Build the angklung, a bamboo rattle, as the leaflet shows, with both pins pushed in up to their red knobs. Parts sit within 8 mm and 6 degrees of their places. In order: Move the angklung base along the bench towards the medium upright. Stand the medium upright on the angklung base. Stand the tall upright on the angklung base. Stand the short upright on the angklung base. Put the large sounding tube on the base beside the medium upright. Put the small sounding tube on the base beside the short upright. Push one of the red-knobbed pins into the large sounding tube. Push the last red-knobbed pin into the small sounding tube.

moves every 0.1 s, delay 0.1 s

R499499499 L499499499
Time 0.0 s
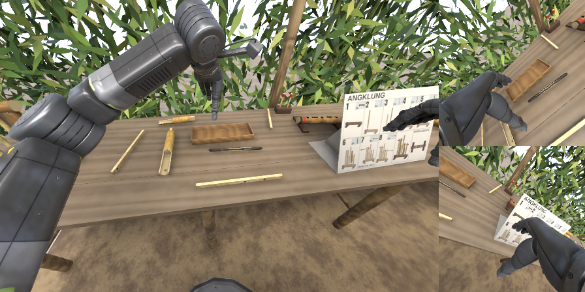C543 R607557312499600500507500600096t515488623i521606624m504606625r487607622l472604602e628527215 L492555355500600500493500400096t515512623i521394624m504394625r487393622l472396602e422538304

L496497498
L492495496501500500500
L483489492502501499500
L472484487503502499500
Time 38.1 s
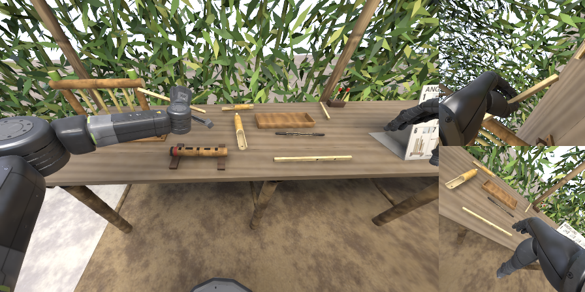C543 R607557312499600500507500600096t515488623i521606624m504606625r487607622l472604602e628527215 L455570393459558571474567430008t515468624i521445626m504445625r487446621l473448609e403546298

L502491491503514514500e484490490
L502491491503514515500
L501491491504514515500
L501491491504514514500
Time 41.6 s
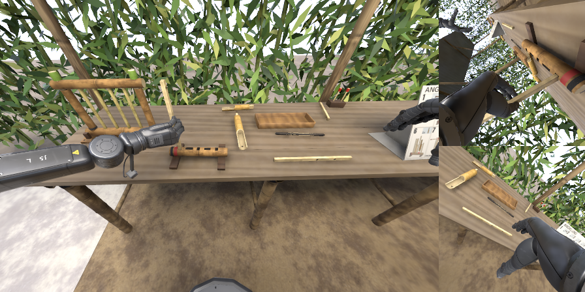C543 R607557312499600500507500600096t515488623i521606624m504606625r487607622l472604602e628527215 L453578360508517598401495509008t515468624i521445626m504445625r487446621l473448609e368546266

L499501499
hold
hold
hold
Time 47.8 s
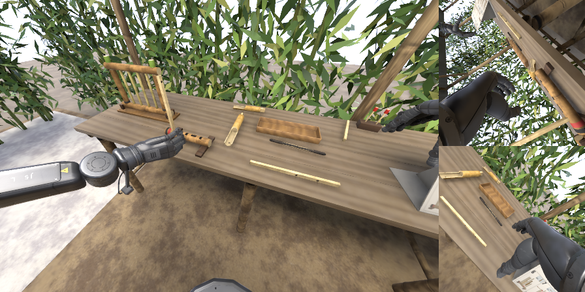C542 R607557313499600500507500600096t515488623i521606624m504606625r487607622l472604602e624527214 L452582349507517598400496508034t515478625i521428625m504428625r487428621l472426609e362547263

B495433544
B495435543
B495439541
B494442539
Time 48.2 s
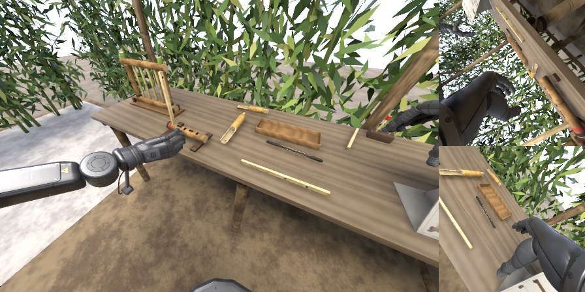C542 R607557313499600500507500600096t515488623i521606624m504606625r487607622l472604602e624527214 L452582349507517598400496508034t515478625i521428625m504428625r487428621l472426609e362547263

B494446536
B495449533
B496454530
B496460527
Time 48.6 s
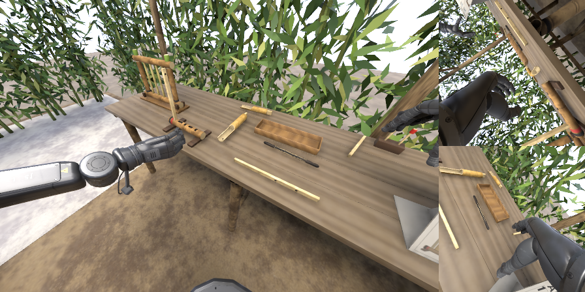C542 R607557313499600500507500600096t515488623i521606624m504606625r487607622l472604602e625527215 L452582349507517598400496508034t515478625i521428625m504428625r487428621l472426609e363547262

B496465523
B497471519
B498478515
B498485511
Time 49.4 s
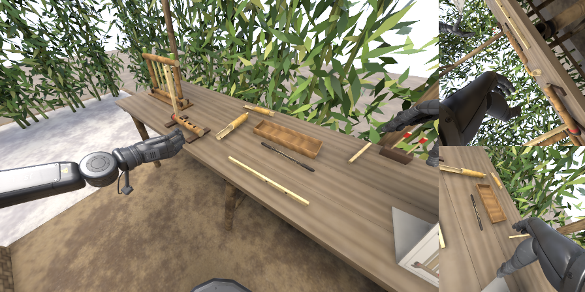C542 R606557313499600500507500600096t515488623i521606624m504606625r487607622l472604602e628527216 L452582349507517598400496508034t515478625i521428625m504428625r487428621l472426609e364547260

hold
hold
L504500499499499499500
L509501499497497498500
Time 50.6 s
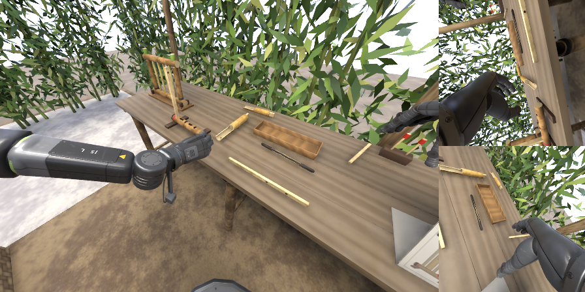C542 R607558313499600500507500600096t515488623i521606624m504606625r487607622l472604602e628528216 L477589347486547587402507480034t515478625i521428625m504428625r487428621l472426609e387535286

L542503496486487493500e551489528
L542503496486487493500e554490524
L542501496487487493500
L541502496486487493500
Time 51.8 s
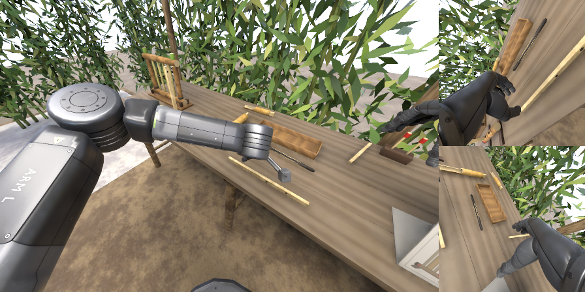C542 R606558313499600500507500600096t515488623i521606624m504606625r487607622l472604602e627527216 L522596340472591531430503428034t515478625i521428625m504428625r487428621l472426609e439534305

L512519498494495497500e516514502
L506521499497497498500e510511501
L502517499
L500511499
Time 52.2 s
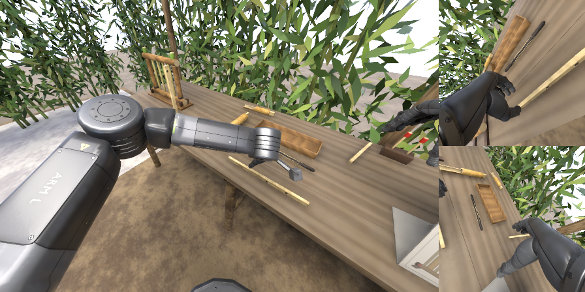C542 R606557313499600500507500600096t515488623i521606624m504606625r487607622l472604602e627527215 L527605339473594522435500424034t515478625i521428625m504428625r487428621l472426609e446539305

hold
hold
hold
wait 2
L498502499
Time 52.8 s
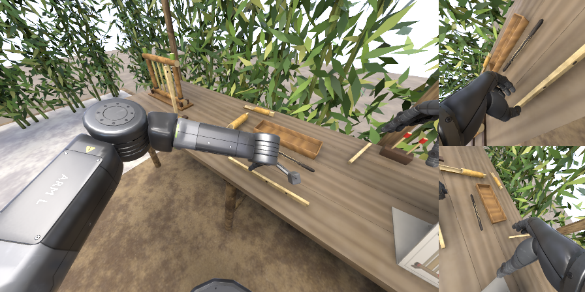C542 R606558313499600500507500600096t515488623i521606624m504606625r487607622l472604602e627527216 L528607339474594522435500424034t515478625i521428625m504428625r487428621l472426609e447541306

L498505499
L498511499
L498515500
L498517500
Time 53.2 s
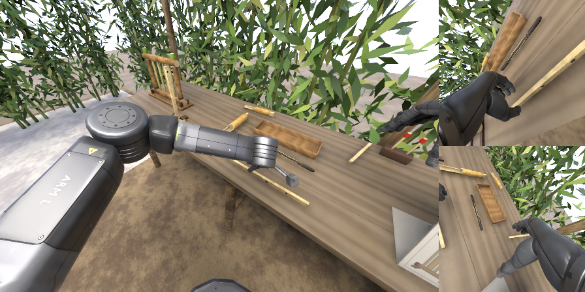C542 R606558313499600500507500600096t515488623i521606624m504606625r487607622l472604602e627527216 L527610339474594522435500424034t515478625i521428625m504428625r487428621l472426609e447543306

L499516499
L499512499
L499507499
hold
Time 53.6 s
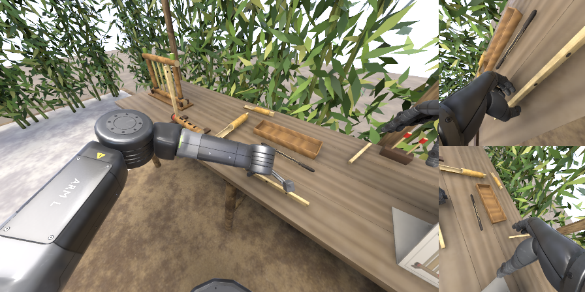C542 R606558313499600500507500600096t515488623i521606624m504606625r487607622l472604602e627527216 L527617340473594522435500424034t515478625i521428625m504428625r487428621l472426609e447547306

hold
hold
Lt500494500i500504500m500505500r500505500l500505500
hold
Lt500494500i500504500m500505500r500505500l500505500
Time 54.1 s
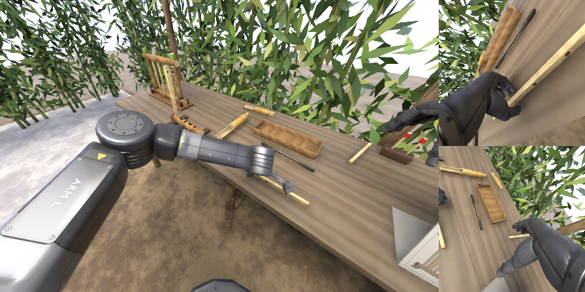C542 R606558313499600500507500600096t515488623i521606624m504606625r487607622l472604602e627527216 L527617339474594522435500424029t516475625i521430625m504431625r487431621l472429609e447548306

Lt499495500i500504500m500505500r500505500l500505500
Lt499495500i500504500m500505500r500505500l500506500
Lt500495500i500504500m500505500r500505500l500506500
Lt500495500i500504500m500505500r500505500l500506500
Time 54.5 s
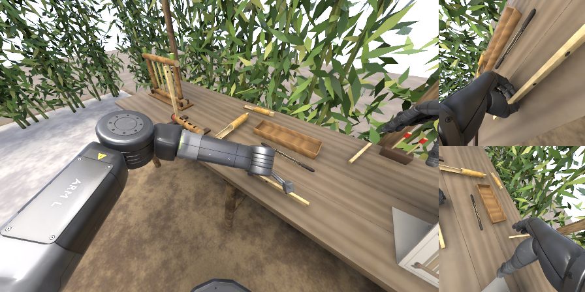C542 R606558313499600500507500600096t515488623i521606624m504606625r487607622l472604602e627527216 L527617339474594522435500424017t515468625i521435625m504437625r487437621l472436609e447548306

Lt500495500i500504500m500505500r500505500l500506500
Lt500495500i500505500m500506500r500505500l500506500
Lt500500499i500505500m500501499r500505500l500506500
Li500505500m500500499r500505500l500505500
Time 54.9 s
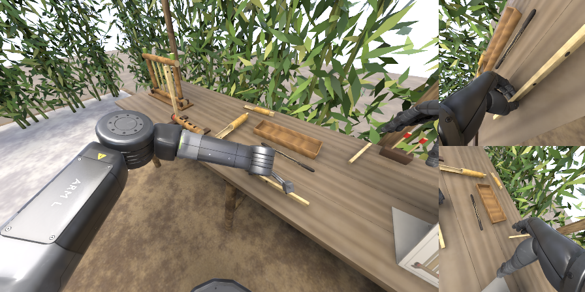C542 R606558313499600500507500600096t515488623i521606624m504606625r487607622l472604602e627527216 L527617340474594522435500424009t515465625i521441625m504441627r487443622l472443610e447548306

Lt500493499i500501500m500503499l500502500
Lt501487497i500501499m500505499
Lt501484496i499503498
L499498499t501486496i499505498r501502499
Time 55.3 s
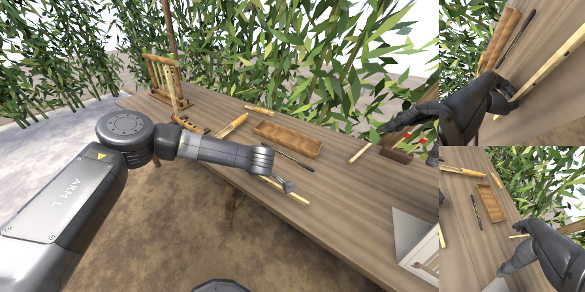C542 R606558313499600500507500600096t515488623i521606624m504606625r487607622l472604602e627527216 L527617340474594522435500424008t515465625i521441626m504442626r487447622l472446610e447548306

L499496500t501487496m501505498
L499490500t501488496
L499483499m501506498r500501500e500488499
L499474498
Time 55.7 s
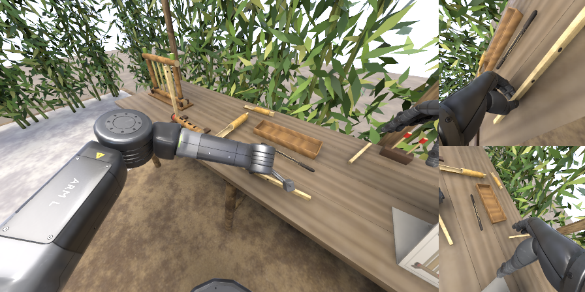C542 R606558313499600500507500600096t515488623i521606624m504606625r487607622l472604602e627527215 L527615340474594522435500424007t516463625i521440626m504442626r488448621l472446610e447547306

L499465499
L499462500
L499463499
L499470499e499484497
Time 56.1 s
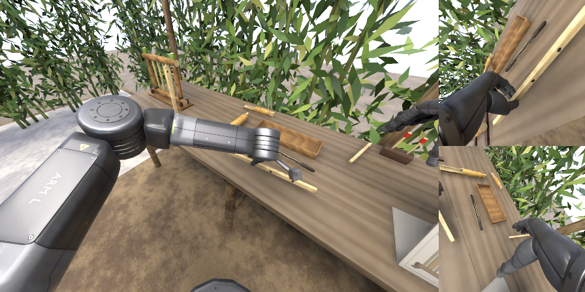C542 R606558313499600500507500600096t515488623i521606624m504606625r487607622l472604602e627527216 L527602340474594523435500424007t516463625i521440626m504442626r488448621l472446610e446540305

L500479499e501486497
L500488499e501492498
Lt499489496m500505497
hold
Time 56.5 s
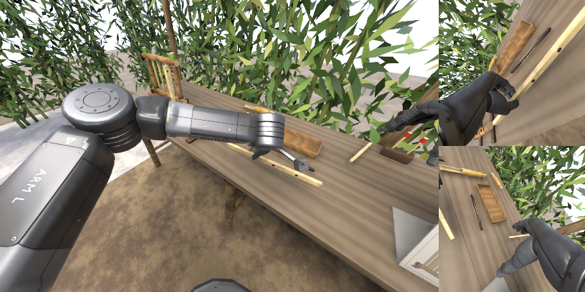C542 R606557313499600500507500600096t515488623i521606624m504606625r487607622l472604602e627527215 L527594339474594522435500424007t516463625i521440626m504442626r488448621l472446610e445534304

hold
hold
L496498502500499498500
L493497506500498496500
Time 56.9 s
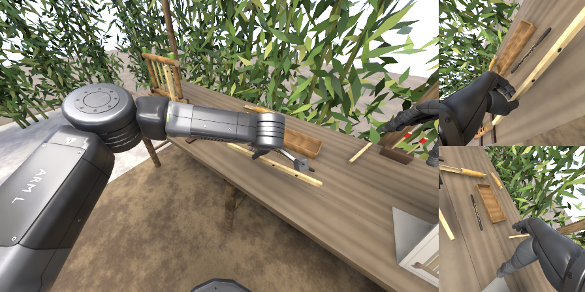C542 R606558313499600500507500600096t515488623i521606624m504606625r487607622l472604602e627527215 L527594339474594522435500424007t516464625i521440626m504442626r488448621l472446610e445534304

L486496513501496492500
L481495519501493488500t498489497r500501500
L475494525502491485500
L473493528502490483500
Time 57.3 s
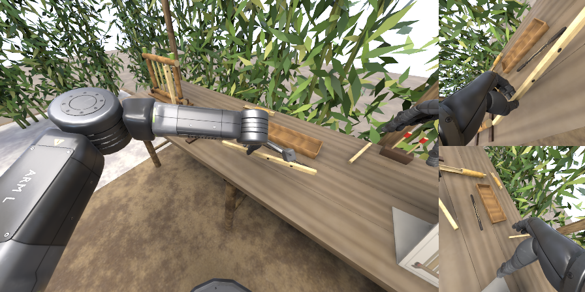C542 R606557313499600500507500600096t515488623i521606624m504606625r487607622l472604602e627527215 L522593346484596522442509419008t516464625i521440626m504442626r487448621l472446610e438536305

L471493529502490482500
L471493529502490482500e466512497
L471493528502490483500
L471490529502489483500
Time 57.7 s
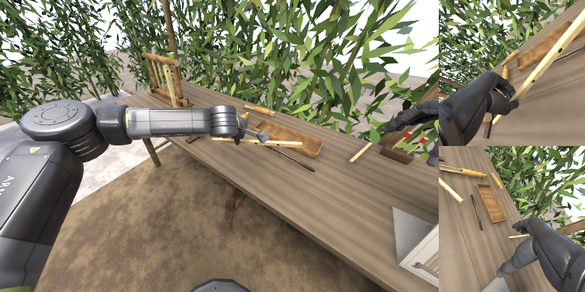C542 R606557313499600500507500600096t515488623i521606624m504606625r487607622l472604602e628527215 L512591358505597524458523413008t515464625i521440626m504442626r487448622l472446610e423541304

L469488529503489483500
L467486529503489482500
L467484528503490483500e475512492
L467482528503489483500e477509491
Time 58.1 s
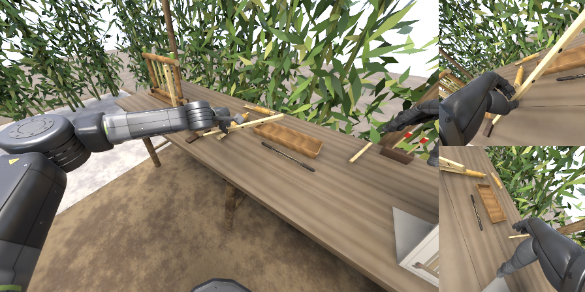C542 R607557313499600500507500600096t515488623i521606624m504606625r487607622l472604602e628527215 L500586370524593529479534408008t515464625i521440626m504442626r487448622l472446610e411547302

L466482529504489483500e480509492
L466483529504489483500e482511492
L466483529503489483500e485512493
L467481528504489483500e488511494
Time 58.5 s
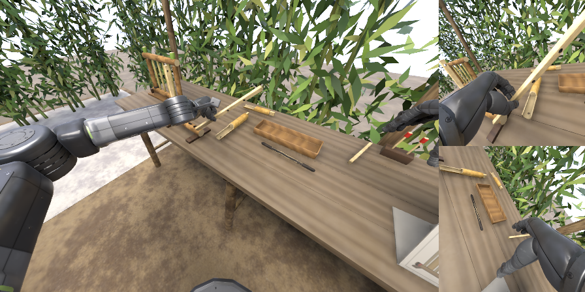C542 R607557313499600500507500600096t515488623i521606624m504606625r487607622l472604602e628528215 L487579383540583538501541409008t515464625i521441626m504442626r487448622l472446610e403551298

L466484527503489483500
L467485526503489483500t497489496i500506498
L467488525503490482500
L469491523503490482500
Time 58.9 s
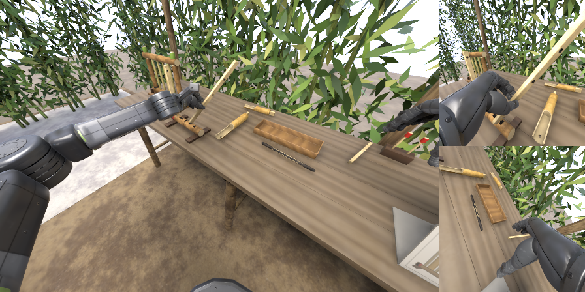C542 R607557312499600500507500600096t515488623i521606624m504606625r487607622l472604602e628527215 L475572394552571548525541412008t515464625i521441625m504442626r487448622l472446610e398555296

L468495520502490482500
L469497517502490482500e497514496
L469499516501490482500
L470499516501490482500
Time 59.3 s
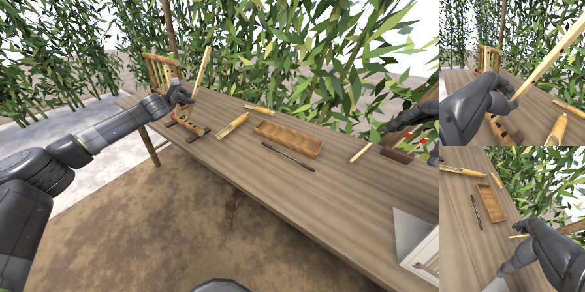C542 R607557313499600500507500600096t515488623i521606624m504606625r487607622l472604602e628528215 L463570404561555557547534418008t514464625i521441625m504442626r487448622l472446610e396562294

L470501516501490482500
L471500517502490482500
L475502516501491484500
L481506514501493487500
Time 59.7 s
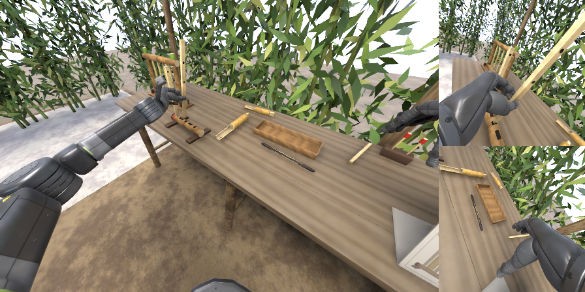C542 R607558313499600500507500600096t515488623i521606624m504606625r487607622l472604602e628528215 L451570411564538567564521426008t514464625i521441625m504442626r487448622l472446610e397569294

L489510511501495491500
L496512508501497495500t499489497r501502499
L500510505
L501506502
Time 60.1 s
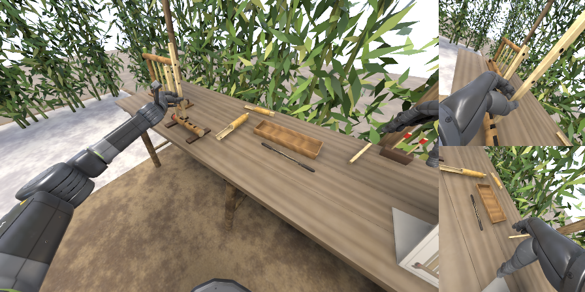C542 R607558313499600500507500600096t515488623i521606624m504606625r487607622l472604602e628528215 L447574416564530571571514431008t514464625i521441625m504442626r488448622l472446610e401574294

hold
hold
hold
hold
L499500500499500500500
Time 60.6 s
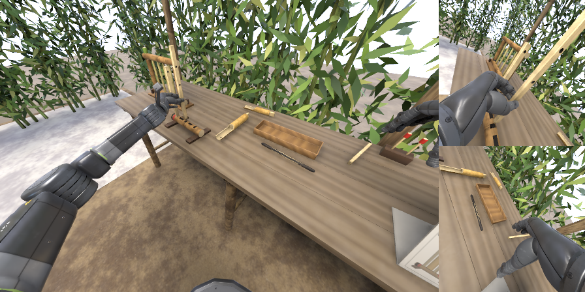C542 R607558313499600500507500600096t515488623i521606624m504606625r487607622l472604602e628528215 L448576416564530571571514431008t515464625i521441625m504442626r488448622l472446610e402576295

L499501500498499499500e499495502
L499504499497499499500
L499506498496499499500
L499507499496499500500
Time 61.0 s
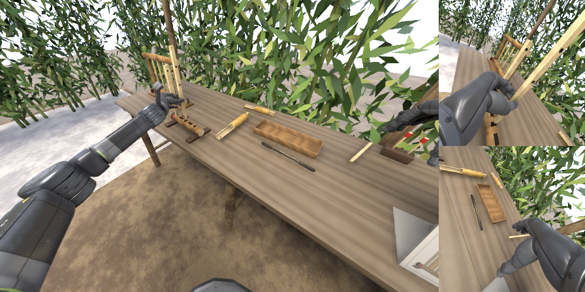C543 R607557312499600500507500600096t515488623i521606624m504606625r487607622l472604602e628528215 L448577416563532570571511431008t515464625i521441625m504442626r488448622l472446610e402574295

L499507499
L499506499
L499504499
L499501499500500499500
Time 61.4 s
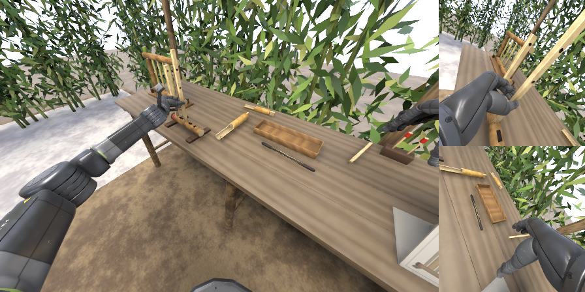C542 R607557312499600500507500600096t515488623i521606624m504606625r487607622l472604602e628528215 L448580416563534570572509431008t515464625i521441625m504442625r488448622l472446610e402574295

hold
Lt500489496i500505498m500505498r500503498
L499498499
hold
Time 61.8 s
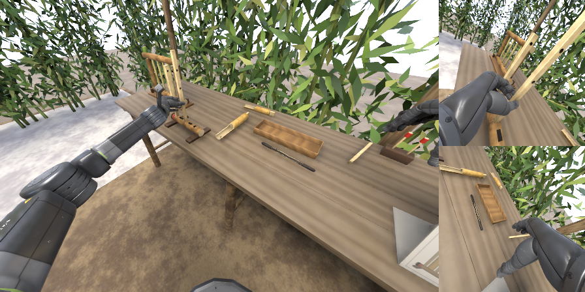C542 R607557312499600500507500600096t515488623i521606624m504606625r487607622l472604602e628528215 L448581416563534570572509431008t515465625i521441625m504443625r488448621l472446610e402575295

L499499499
L499500499
L499502499t500488497i500504499r500501499
L499505499500501500500
L499507499
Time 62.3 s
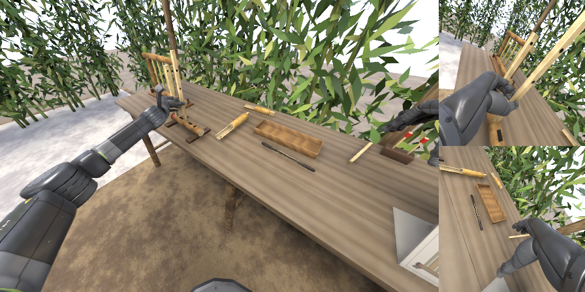C542 R607557312499600500507500600096t515488623i521606624m504606625r487607622l472604602e628528215 L448581416563534570572509431008t515465625i521441625m504443625r488448621l472446610e402575295

L499508499500501500500
L499506499
L499503499500501500500
L499501499t500494498i500503499m500503499r500501500
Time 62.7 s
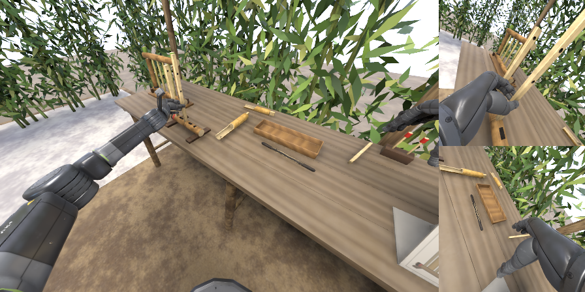C542 R607557312499600500507500600096t515488623i521606624m504606625r487607622l472604602e628528215 L447584416564534569571509430008t515464625i521441625m504443626r487448621l472446610e402577294

Lt499500500i500501500m500501500r500500501
Lt500501500i500499500m500499500r500499500l500499500
L499500499t500501500i500498500m500498500r500498500l500498500
Lt500502500i500497500m500497500r500497500l500497500
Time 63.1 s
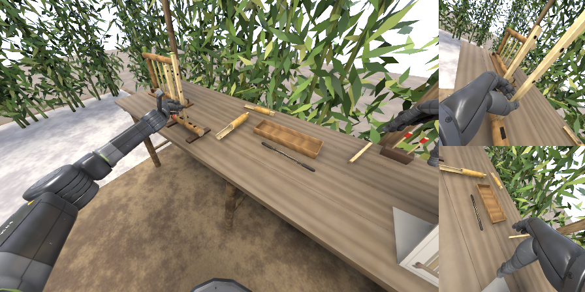C542 R607557313499600500507500600096t515488623i521606624m504606625r487607622l472604602e628528215 L447585416564534569571509430011t515466625i521440625m504442626r487448621l472446610e402577294

Lt500502500i500497500m500497500r500496500l500496500
Lt500508499i500492500m500492499r500488500l499489500
Lt500511499i500488500m500489499l500483500
Li500492500r500489500
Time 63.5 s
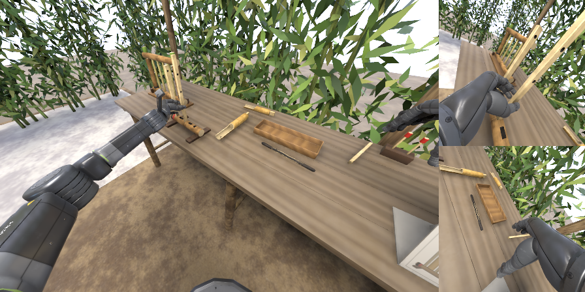C542 R607557312499600500507500600096t515488623i521606624m504606625r487607622l472604602e628527215 L447585416564534569571509430022t515471625i521433625m504435625r487439621l472437610e402577294

Lt500505500i500498500r500492501
hold
Lr500497500
hold
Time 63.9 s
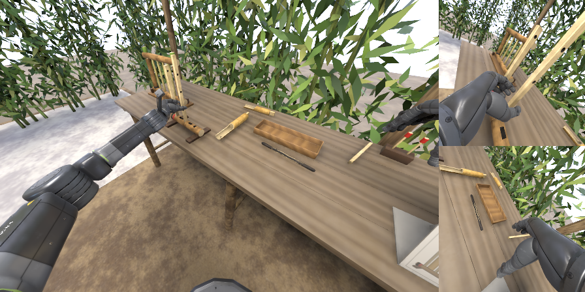C542 R607557312499600500507500600096t515488623i521606624m504606625r487607622l472604602e628528215 L447585416564534569571509430035t515478625i521429625m504428625r487429622l472426610e402577294

hold
hold
hold
hold
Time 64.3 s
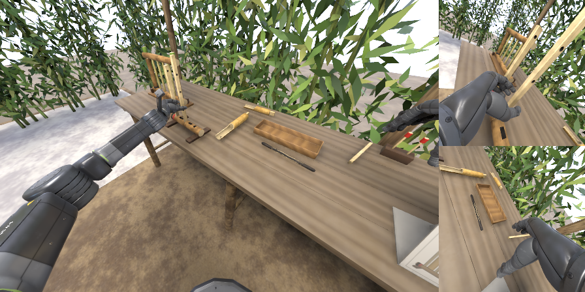C542 R607557312499600500507500600096t515488623i521606624m504606625r487607622l472604602e628528215 L447585416564534569571509430035t515478625i521429625m504428625r487428621l472426610e402577294

L497497497
L495495493
L489492488
L485488482500501501500
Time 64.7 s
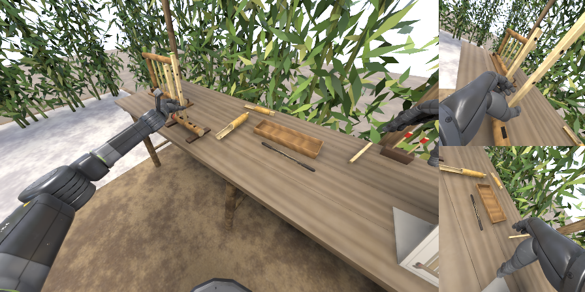C542 R607557312499600500507500600096t515488623i521606624m504606625r487607622l472604602e628528215 L446584415564534569571509430035t515478625i521429625m504428625r487428621l472426610e401577293

L483482476500502503500e471488485
L484478471500504506500e468481482
L487473467499506510500
L490471464498508514500
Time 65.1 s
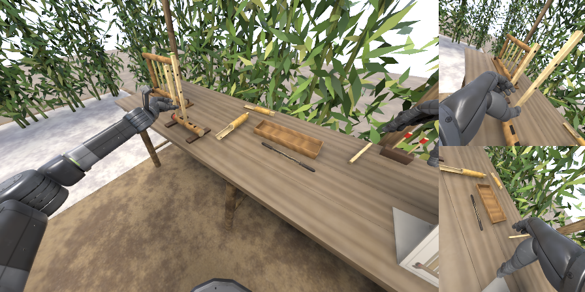C542 R607557313499600500507500600096t515488623i521606624m504606625r487607622l472604602e628528215 L440577405564538566568513427035t515478625i521429625m504428625r487428621l472426610e390573288

L493470463497509516500
L494469462497510516500
L494468461497510517500
L494468461497510517500
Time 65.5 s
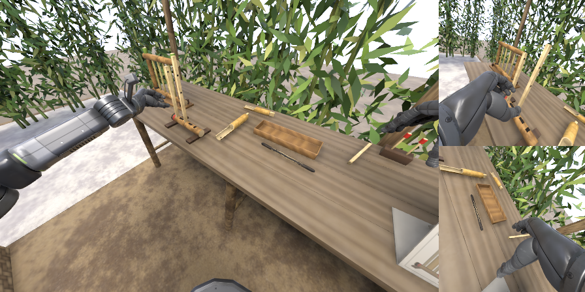C542 R607558313499600500507500600096t515488623i521606624m504606625r487607622l472604602e628528216 L437566390562554557554523419035t515478625i521429625m504428625r487428621l472426610e378561279

L494467462497510517500
L494468462497509517500
L494468462497509517500e488478481
L495468462498510517500
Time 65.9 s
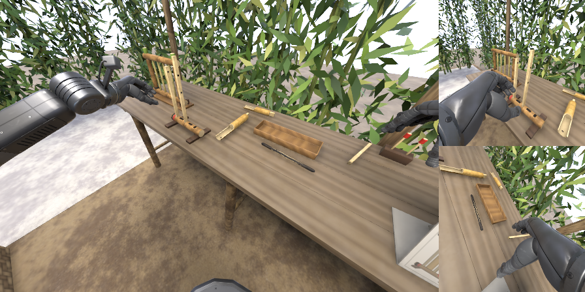C542 R607558313499600500507500600096t515488623i521606624m504606625r487607622l472604602e628528216 L434554374553570547537531412035t515478625i521429625m504428625r487428621l472426610e371552271

L495469462497510516500
L495469462497510516500
L495468461497510517500
L495469462497509517500
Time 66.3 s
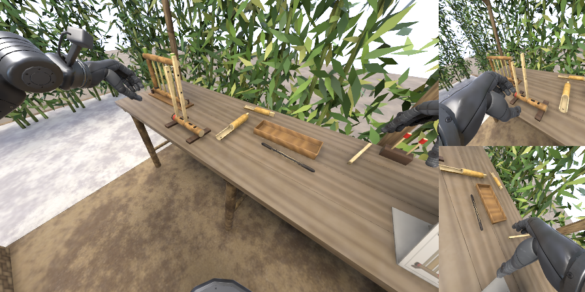C542 R607558313499600500507500600096t515488623i521606624m504606625r487607622l472604602e628528216 L432542359541583538517534408035t515478625i521429625m504428625r487428621l472426610e368545265

L495468461498509517500
L495469461498510516500
L495470462497510516500
L496470463497509516500e503482498
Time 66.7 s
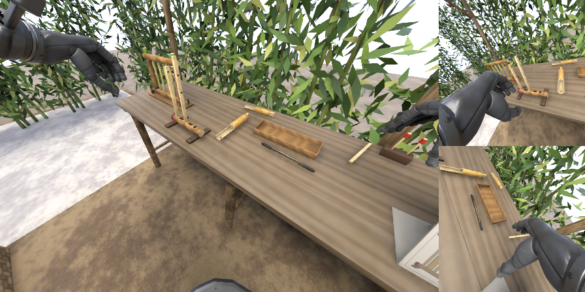C542 R607558313499600500507500600096t515488623i521606624m504606625r487607622l472604602e628528216 L429530343525592531496533406035t515478625i521429625m504428625r487428621l472426610e367540262

L496472466497508515500e504480498
L496476470498507513500
L497482478498505510500
L498489486499503506500
